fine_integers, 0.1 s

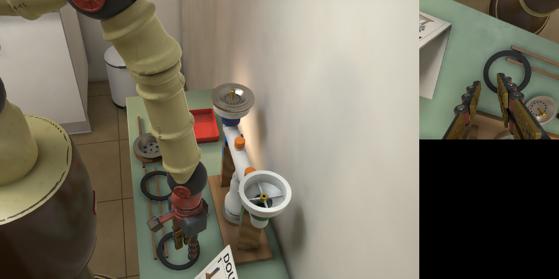R 420 -139 84, -1 2 -100, -39 92 2, 30. Camera 351 -675 1011, 15 69 -71, 98 -19 2
41968,-13925,8409,6192,-30735,-273,2970

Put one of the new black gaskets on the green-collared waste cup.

42208,-14825,6760,6267,-30710,-118,2971
